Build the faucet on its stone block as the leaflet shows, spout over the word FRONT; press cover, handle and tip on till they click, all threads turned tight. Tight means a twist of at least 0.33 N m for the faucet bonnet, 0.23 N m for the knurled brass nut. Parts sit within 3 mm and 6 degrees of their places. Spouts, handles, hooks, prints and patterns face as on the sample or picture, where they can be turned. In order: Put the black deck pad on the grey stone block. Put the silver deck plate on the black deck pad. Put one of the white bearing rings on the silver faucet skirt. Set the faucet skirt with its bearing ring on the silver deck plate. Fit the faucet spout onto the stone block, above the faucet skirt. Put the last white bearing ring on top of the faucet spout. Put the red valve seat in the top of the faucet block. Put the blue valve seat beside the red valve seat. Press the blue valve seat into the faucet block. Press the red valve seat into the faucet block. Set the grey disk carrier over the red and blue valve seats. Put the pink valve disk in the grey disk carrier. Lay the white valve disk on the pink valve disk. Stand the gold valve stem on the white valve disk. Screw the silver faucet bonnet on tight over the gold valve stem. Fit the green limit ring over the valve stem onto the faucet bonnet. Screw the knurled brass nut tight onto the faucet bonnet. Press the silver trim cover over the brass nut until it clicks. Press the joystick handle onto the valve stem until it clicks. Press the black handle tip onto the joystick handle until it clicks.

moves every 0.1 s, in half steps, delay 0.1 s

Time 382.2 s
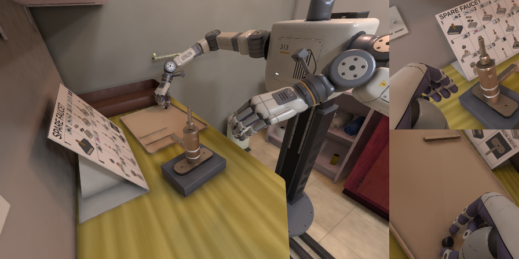C533 R450611492500600500451500413012t515528625i515566626m506543574r490540566l479539560e527534549 L530563348465589529592527530060t515491624i521416626m504416626r488415621l472413609e635558299

R500500500
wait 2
Rt500507500i500495500
hold
Rt500507500i500494500
Rt500506500i500494500
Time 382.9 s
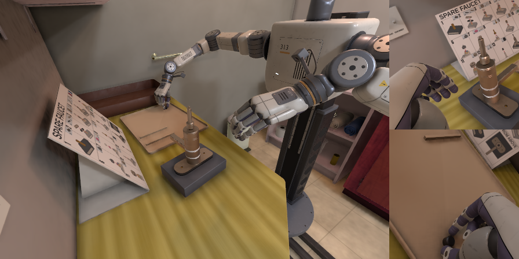C533 R450611492499600500451500413005t515532625i516562626m506543574r490540566l479539560e527534548 L530563348465589529592527530060t515491624i521416626m504416626r488415621l472413609e635558299

Rt500504499i500496499
Rt501508497i501492497m500500498r500500499l500500499
Rt501512495i502489495m500500497r500500497l501500497
Ri502489496
Rt501512496m500500497r500500497l501500497
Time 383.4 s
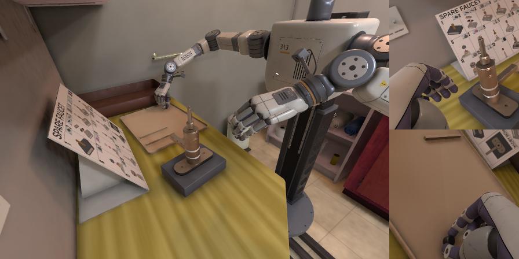C533 R450611492499600500451500413002t515534625i516560625m506543573r490540564l479539558e527534548 L530563348465589529592527530060t515491624i521416626m504416626r488415621l472413609e635558299

Rm500500497r500500497
Rm500500497l500500498
Rm500500497r500500497l500500498
hold
R500496500m500500497r500501497l500501498
R502478498
